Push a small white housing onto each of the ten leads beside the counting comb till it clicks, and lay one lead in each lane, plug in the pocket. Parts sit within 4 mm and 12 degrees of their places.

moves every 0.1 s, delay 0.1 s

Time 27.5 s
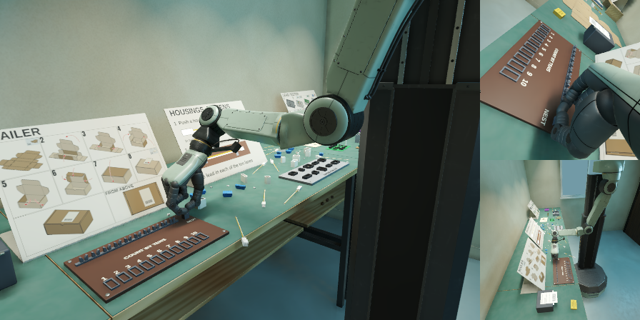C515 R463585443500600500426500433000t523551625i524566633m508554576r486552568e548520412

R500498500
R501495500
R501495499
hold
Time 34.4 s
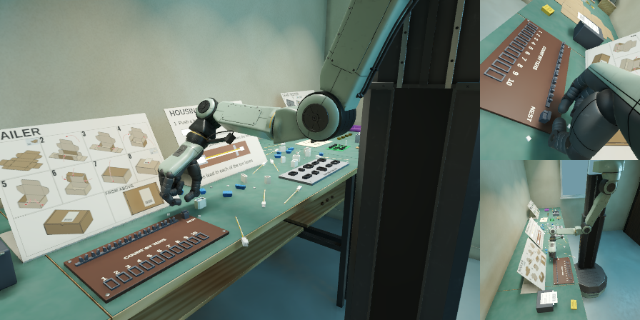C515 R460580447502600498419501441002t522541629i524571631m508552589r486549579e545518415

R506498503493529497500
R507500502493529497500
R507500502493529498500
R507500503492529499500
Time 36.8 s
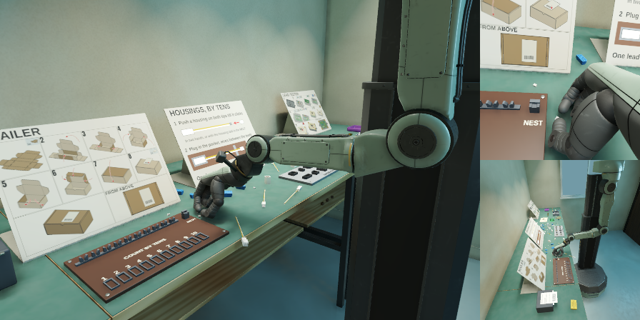C515 R472591449460588476450501587002t522540629i524572631m508552589r486549579e580525386

R500501500
hold
Rt500501500i500499500
Rt500504500i501496500
Rt500505500i501495500
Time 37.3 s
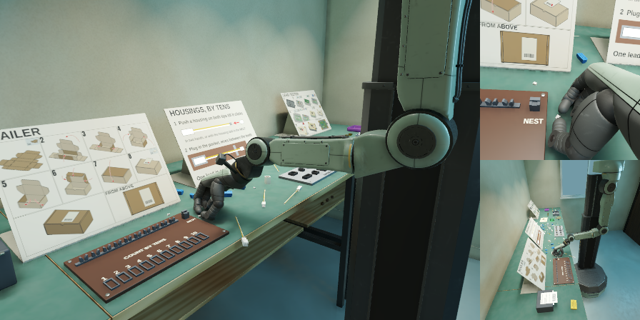C515 R472591449460588476450500587002t522541629i524571631m508552589r486549579e579525386

Rt500505500i501494500
Ri500495500
Rt500503500i500496500
Rt500504500
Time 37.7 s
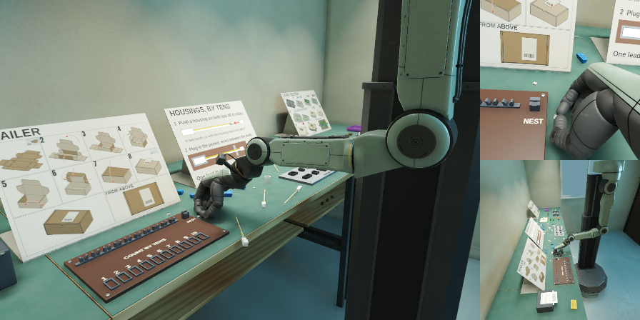C515 R472591449460588476450500587000t522546629i525564631m508552589r486549579e579525386

Rt500500499i500499499
Rt501502499i501496498m500500499r500500499
R500492500m500500497r500500497
R500480500t501503499i501496498m500500496r500500496
R501474501503498495500t500502499i500498499m500500496r500500496
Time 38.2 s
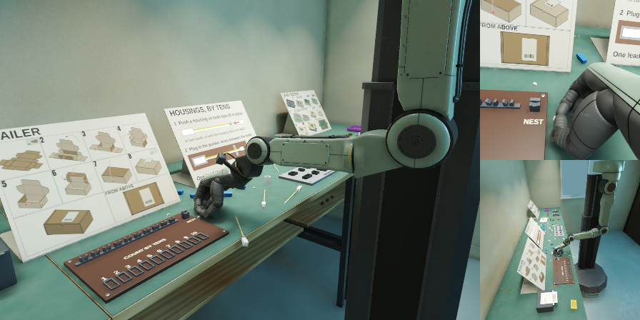C515 R472590449459588476450500587000t522547629i525563631m508552588r486549578e580525386

R502475502508496487500i500498499m500500497r500501497
R503481503513494481500m500500498
R504490504516493478500m500500498
R505496504517493477500t500501499
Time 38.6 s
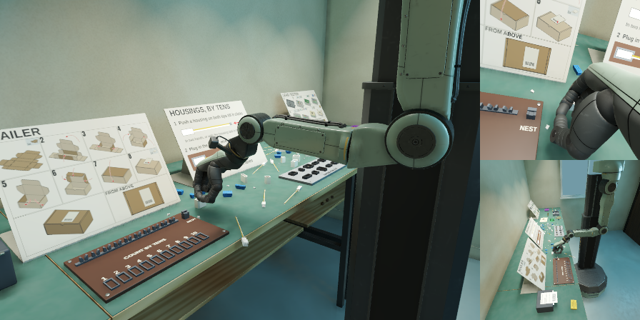C515 R473580450476596485446500584000t522547629i525562631m508553584r486550574e578525387

R505499503518493476500r500500499
R505501503519493476500
R505501503519492478500
R505502502520492478500
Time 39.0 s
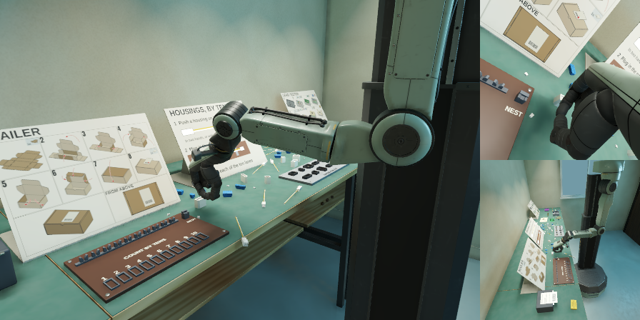C515 R477579453512599511437499578000t522547628i525562631m508553582r486550573e572525391

R506502502521493479500
R506505503521493480500i500499499
R507508503521493480500
R506513502516494485500
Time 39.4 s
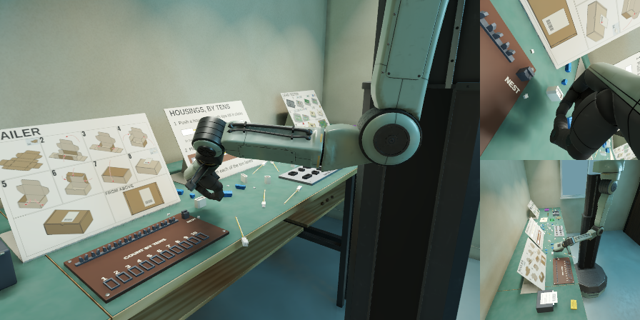C515 R481580455540582542429499570000t522547628i525562631m508553582r486550573e566525392

R502517501509497492500
R501514500503499497500
R501506500
hold
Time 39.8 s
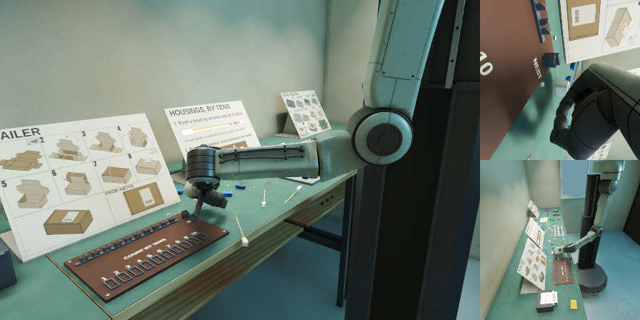C515 R483585456549567556425500566000t522547628i525563631m508553582r486550573e563525393

R500500500500500500500
hold
hold
R500494500499501501500t500501499i500500499m500500501r500500501
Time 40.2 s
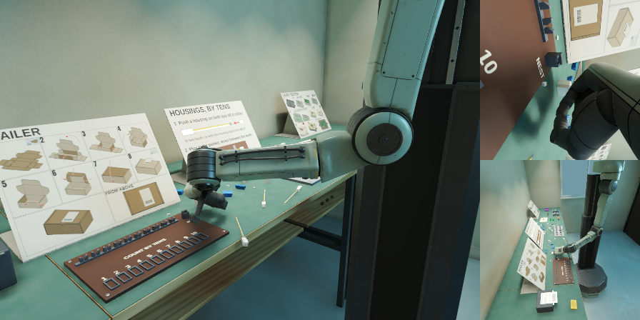C515 R483585456549567556425500566000t522547628i525563631m508553582r486550573e563525393

R499485499496501503500t500498500i500504500m500500503r500499503
R497483498491503507500t500495500i499508500r500499506
R496487497486506512500t500494501i499508501m500500503r500499506
R495492496483507516500i499505500m500500503
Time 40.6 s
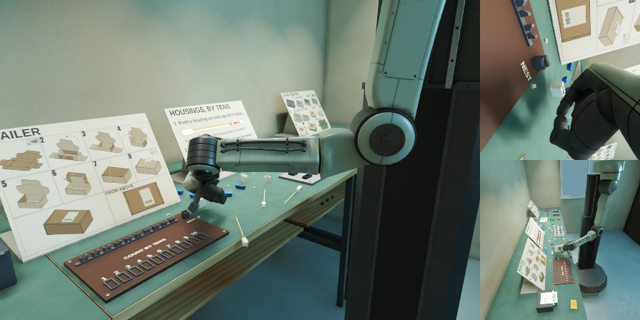C515 R482581456546573550426500568000t522545628i525567630m508552585r486549576e564525392

R494495495482507517500
R494497495483507518500m500500503
R495499495483508519500
R495501495484508519500t500501500
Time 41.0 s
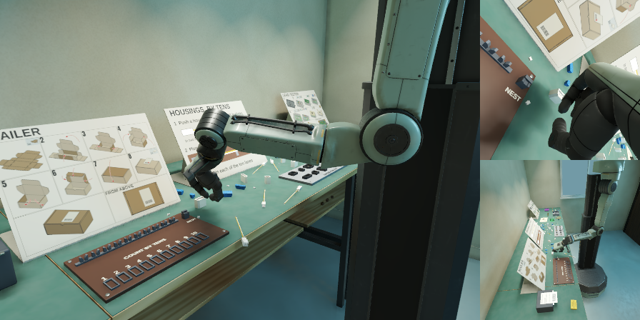C515 R479579453528593525434500575002t522541629i524572630m508552588r486548580e568525392

R495503496485507519500
R497508497488505515500
R498512498494503508500
R500511499
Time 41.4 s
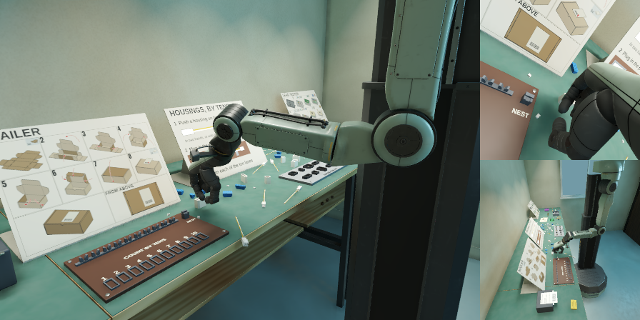C515 R476581450502600502442500582001t522542629i524572630m508552589r486548580e574525391

R500505500500500501500
hold
R500500500
hold
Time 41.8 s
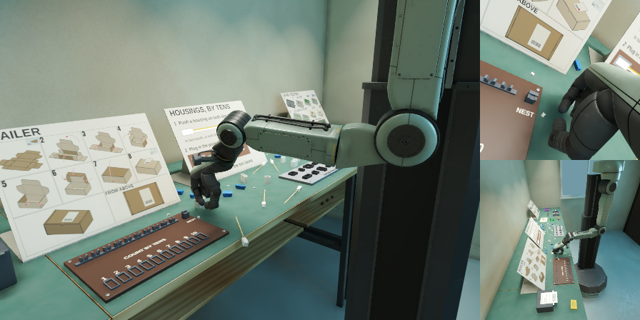C515 R476584449500600500443500582001t522542629i524572630m508552589r486548580e575525390

R496504498500502500500
R489510495500505500500
R488515495500506500500
R493516497
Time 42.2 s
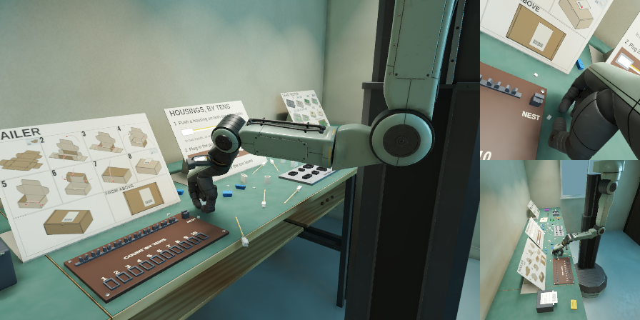C515 R473587448500600500447500585001t522542629i524572630m508552589r486548580e572525391

R497511499500501500500
R500504499500501500500
hold
R500500500
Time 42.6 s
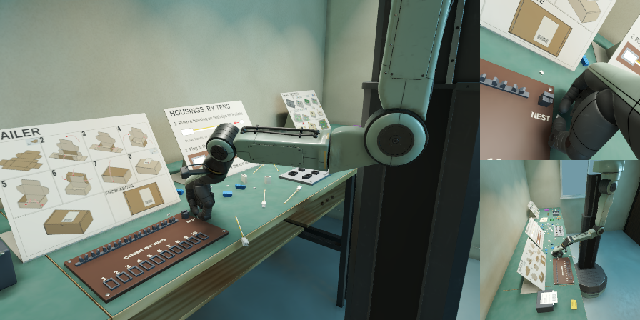C515 R471591448500600500449500586001t522542629i524572630m508552589r486548580e570525392

Ri500501500
Rt500504500i500497500
Rt500505500i500496501
Ri500496500
Rt500504500i500495500
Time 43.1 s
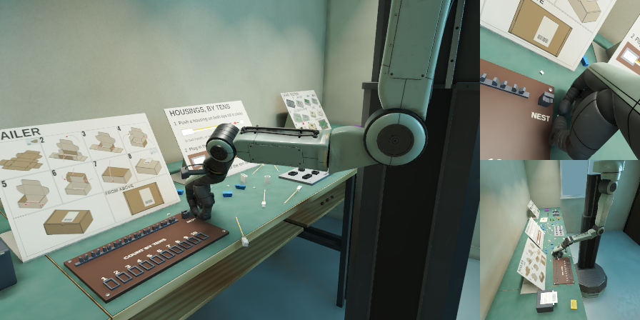C515 R471591448500600500449500586000t522545629i524570631m508552589r486548580e570525392

Rt500503500i501495500
Rt500504500
Rt500501498i500499498r500500499
Rt501504496i501496496m500500497r500500497
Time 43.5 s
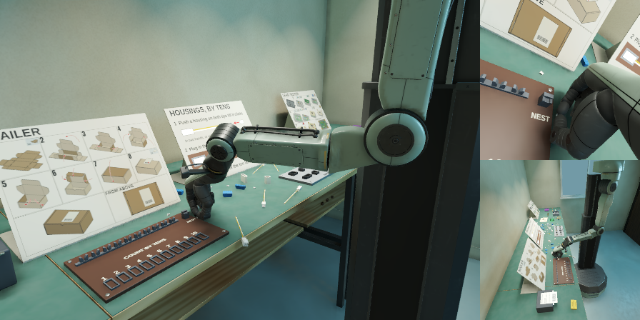C515 R471591448500600500449500586000t522547630i525566632m508552589r486548580e570525392

R500493500t501505496i501494496m500499496r500500496
R500480500i501495497r500500496
R504474503500494500500t501506497i501494497m500500496r500500497
R508475507500486500500m500500496r500500497
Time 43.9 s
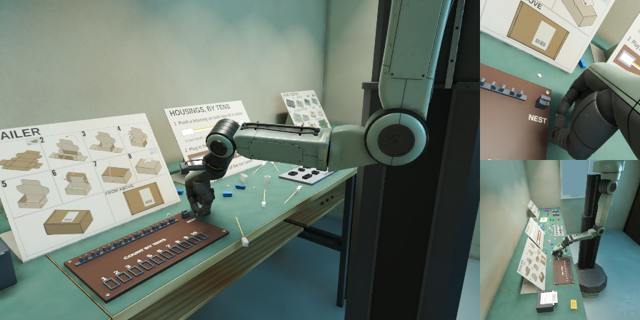C515 R471587448500600500449500586000t522547629i525566631m508552586r486548576e571525392

R511482509500481500500m500500496r500501497
R512492510500479500500m500500496r500501497
R513498510500479500500m500500496r500501497
R512499510500479500500
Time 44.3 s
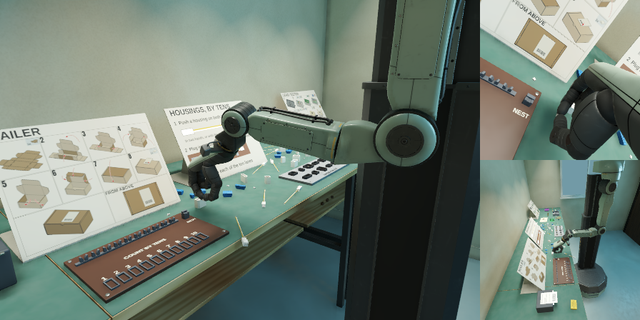C515 R476579451500600500428500570000t522547629i525566631m508552581r486549572e575525390

R513500510500479500500m500501497r500501497
R513500511500478500500
R513500511500478500500
R514500511500477500500m500501499r500501499
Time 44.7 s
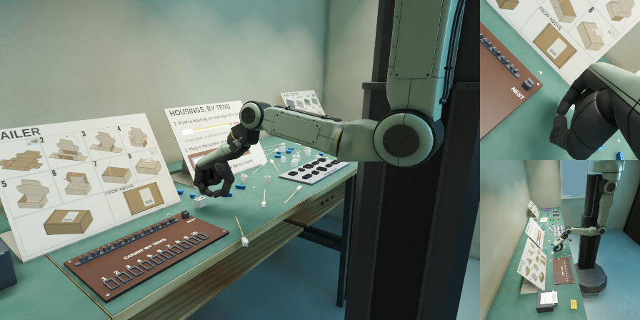C515 R481579455500600500412500547000t522547629i525566631m508553577r486550569e575525389

R515501512500476499500
R515501513500474499500
R515505513500473499500
R515511512500474499500
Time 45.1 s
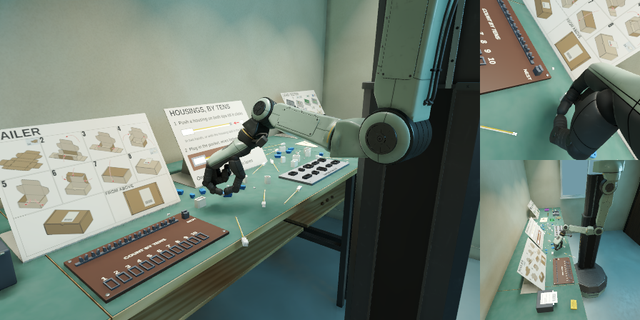C515 R488579460499600500400499506000t522547629i525566631m508554576r486551568e570525394

R511516508499482499500
R505519504499492499500
R501514501
R501506499
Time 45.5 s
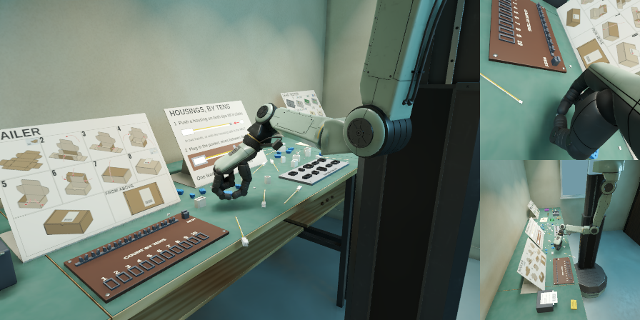C515 R493585464500600500402500480000t522547629i525566631m508554576r486551568e566524402

hold
R500500500
hold
hold
R500507500
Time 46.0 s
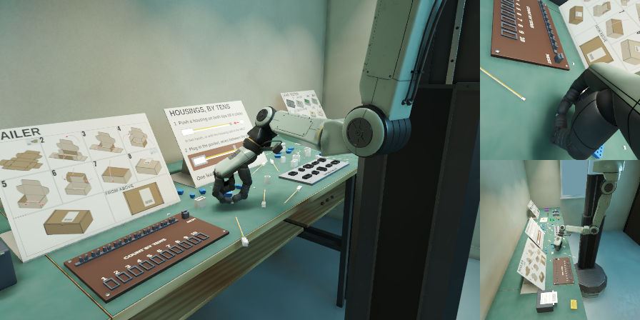C515 R493587464500600500402500479000t522547629i525566631m508554576r486551568e566524402

R500513500
R500510500
hold
hold
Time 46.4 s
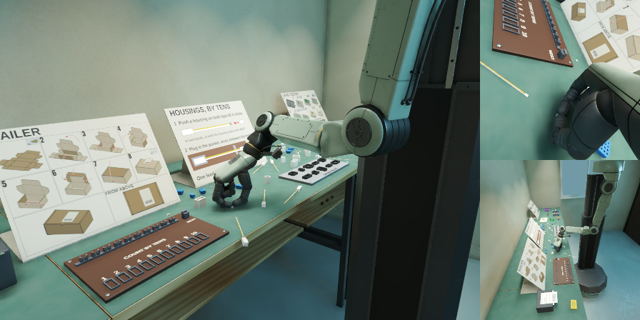C515 R493591464500600499402500479000t522547629i525566631m508554576r486551568e566524403

hold
Rt501504498i501496498
Rt500502499i500499499
Rt500499500i500501500
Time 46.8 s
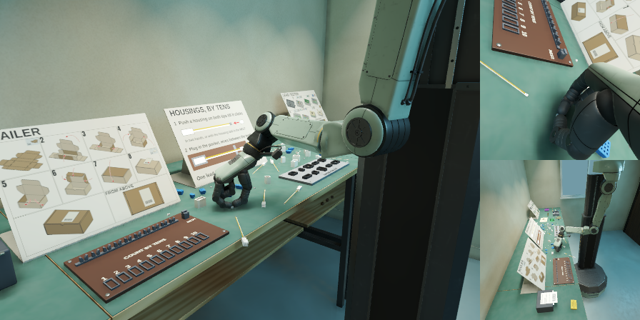C515 R493591464500600500402500479000t522547629i525566631m508554576r486551568e566524403

hold
Rt500498500i500501500
Rt500496500i500504500m500499505r500498504
Rt500496500i499504500m500499507r500497507
